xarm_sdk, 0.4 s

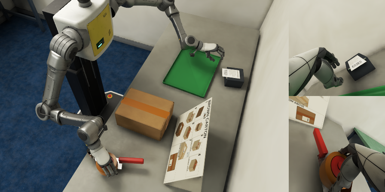R 413 -542 843, 0 0 -100, 86 -52 0, 104, tips 8 -17 130, 26 117 133, 7 108 136, -11 106 131. L 754 383 908, 57 14 -81, -79 -19 -59, 40, tips 14 -23 134, 25 -79 135, 7 -79 135, -11 -79 131. Base. Camera 766 -840 1992, -25 54 -80, 91 41 -1
right.set_servo_cartesian([412.6, -542.3, 843.4, 180.0, -0.3, 59.0])
right.set_gripper_position(850)
right.move_thumb(7.8, -17.2, 130.2)
right.move_index(26.2, 117.2, 133.0)
right.move_middle(6.8, 107.7, 135.8)
right.move_ring(-11.2, 105.6, 131.1)
left.set_servo_cartesian([754.0, 382.9, 907.9, -144.0, -0.1, -76.1])
left.set_gripper_position(325)
left.move_thumb(14.0, -22.8, 133.8)
left.move_index(24.8, -78.6, 135.3)
left.move_middle(6.7, -78.5, 135.5)
left.move_ring(-11.3, -79.4, 131.4)
base.move(0.0, 0.0, 0.0)

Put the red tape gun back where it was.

right.set_servo_cartesian([416.6, -540.0, 815.0, 179.9, -0.1, 50.9])
right.set_gripper_position(805)
right.move_thumb(4.8, 13.8, 135.2)
right.move_index(22.3, 81.2, 139.0)
right.move_middle(7.4, 90.7, 135.8)
right.move_ring(-11.1, 105.5, 131.1)
left.set_servo_cartesian([753.9, 383.2, 907.8, -144.0, -0.1, -76.1])
left.set_gripper_position(322)
left.move_thumb(14.2, -22.6, 133.9)
left.move_index(24.8, -77.9, 135.2)
left.move_middle(6.7, -78.9, 135.2)
left.move_ring(-11.3, -79.8, 131.3)
